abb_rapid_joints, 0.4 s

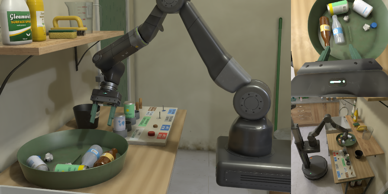R joints 9 47 74 35 64 -113, 611 -28 139, 9 51 -85, 99 -9 6, 62. Torso joints 458. Base. Camera 189 1131 538, 20 -95 -24, -98 -21 -1
MoveAbsJ [9.4,46.8,73.8,35.4,63.7,-112.6], vmax, fine, tool0;
g_MoveTo 61.6;
Set_torso [458.2];
Set_base [0.0,0.0,0.0];

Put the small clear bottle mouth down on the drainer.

MoveAbsJ [1.6,51.7,71.5,28.0,61.3,-108.6], vmax, fine, tool0;
Set_base [0.0,-0.1,0.0];
